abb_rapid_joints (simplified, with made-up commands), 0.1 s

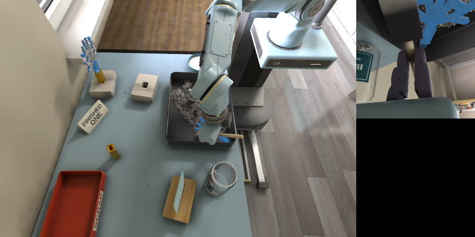R joints 64 70 63 63 -69 87 -105, 592 -374 76, 11 24 -96, -92 40 0, 9. Torso joints 486. Base. Camera 865 -498 614, -51 0 -86, -2 100 1
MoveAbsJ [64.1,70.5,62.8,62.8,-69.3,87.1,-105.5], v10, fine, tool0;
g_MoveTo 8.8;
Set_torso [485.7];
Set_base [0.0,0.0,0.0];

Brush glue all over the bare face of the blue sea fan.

MoveAbsJ [62.2,71.7,61.2,58.1,-69.9,92.4,-119.4], v200, fine, tool0;
g_MoveTo 0.0;
